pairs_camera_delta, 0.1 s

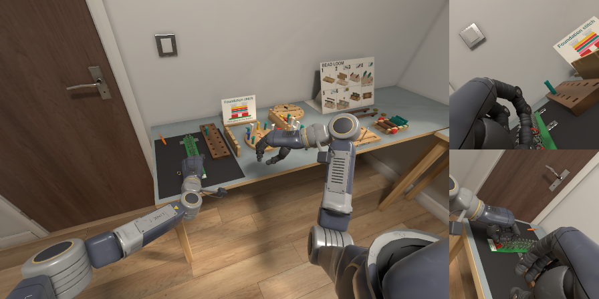R 132 32 614, -32 63 71, -87 -49 4, 14, tips 15 32 124, 21 62 126, 3 62 125, -13 62 122, -27 64 110. L -105 63 777, -4 3 100, 4 100 -3, 0, tips 20 -41 107, 23 -51 109, 6 -45 63, -10 -43 56, -22 -42 51. Base. Camera 597, 0 -76 -65

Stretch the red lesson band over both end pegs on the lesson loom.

R: position x=+0 y=+0 z=+1 rotation rx=-0.1 ry=+0.0 rz=+0.0 thumb thumb_x=+0 thumb_y=+1 thumb_z=+0 index index_x=+0 index_y=+0 index_z=+0 middle middle_x=+0 middle_y=+0 middle_z=+0 ring ring_x=+0 ring_y=+0 ring_z=+0 little little_x=+0 little_y=+0 little_z=+0 | L: position x=+0 y=+6 z=-1 rotation rx=-0.2 ry=-0.1 rz=-0.1 thumb thumb_x=-2 thumb_y=-6 thumb_z=-3 index index_x=-2 index_y=+6 index_z=-5 middle middle_x=+0 middle_y=+0 middle_z=+1 ring ring_x=+0 ring_y=+0 ring_z=+0 little little_x=+0 little_y=+0 little_z=+0 | base forward=+0 left=+0 turn_left=+0.0
